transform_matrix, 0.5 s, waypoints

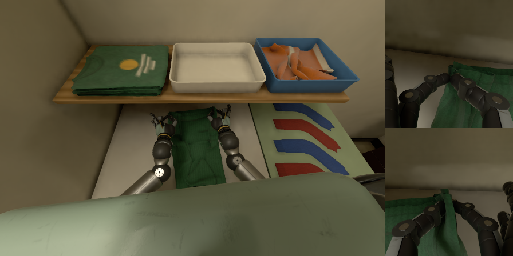R 560 -181 930, 95 4 -30, 4 -100 1, 0, tips 0 -10 146, 23 78 145, 0 8 148, -23 77 145. L 548 76 928, 95 -7 -31, -6 -100 4, 0, tips 0 11 144, 23 -84 143, 0 -6 146, -23 -86 142. Base. Head -6 59. Camera 120 -8 1510, 51 -6 -86, -11 -99 0
right matrix: 0.298 0.039 0.954 0.560 0.019 -0.999 0.035 -0.181 0.954 0.007 -0.299 0.930; gripper: 0.000; thumb: 0.000 -0.010 0.146; index: 0.023 0.078 0.145; middle: 0.000 0.008 0.148; ring: -0.023 0.077 0.145
left matrix: 0.309 -0.058 0.949 0.548 0.016 -0.998 -0.066 0.076 0.951 0.035 -0.308 0.928; gripper: 0.000; thumb: 0.000 0.011 0.144; index: 0.023 -0.084 0.143; middle: 0.000 -0.006 0.146; ring: -0.023 -0.086 0.142
base: 0.000 0.000 0.000
head: -0.110 1.026

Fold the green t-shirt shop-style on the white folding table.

right matrix: 0.516 0.060 0.855 0.602 0.039 -0.998 0.046 -0.161 0.856 0.010 -0.517 0.891; thumb: 0.000 0.023 0.123; middle: 0.000 -0.042 0.107; ring: -0.023 0.078 0.145
left matrix: 0.515 -0.108 0.851 0.590 -0.042 -0.994 -0.101 0.078 0.856 0.016 -0.516 0.889; thumb: 0.000 -0.020 0.124; index: 0.023 -0.089 0.140; middle: 0.000 0.038 0.110; ring: -0.023 -0.087 0.141
